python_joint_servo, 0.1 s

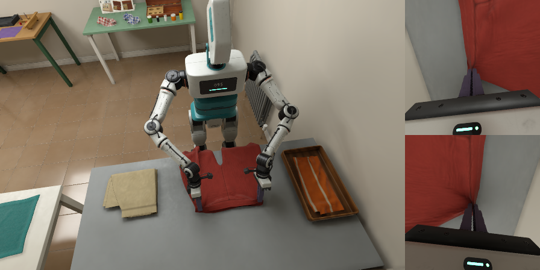R joints 72 29 -88 69 59 -56 -42, 674 -182 31, 47 5 -88, 88 -1 47, 5. L joints 73 25 -89 68 57 -57 -38, 672 153 30, 47 -5 -88, -88 -2 -47, 3. Torso joints 383. Base. Camera 974 -157 1143, -58 4 -82, 12 99 -4
right.servo_j([1.261, 0.503, -1.534, 1.202, 1.021, -0.977, -0.725])
right.gripper.move(0.005)
left.servo_j([1.267, 0.439, -1.547, 1.186, 1.003, -1.000, -0.666])
left.gripper.move(0.003)
torso.move(0.383)
base.move(0.000, 0.000, 0.000)

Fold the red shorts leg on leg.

right.servo_j([1.261, 0.507, -1.535, 1.212, 1.015, -0.977, -0.717])
left.servo_j([1.268, 0.443, -1.548, 1.195, 0.997, -1.002, -0.659])
left.gripper.move(0.000)
base.move(0.051, 0.000, 0.000)
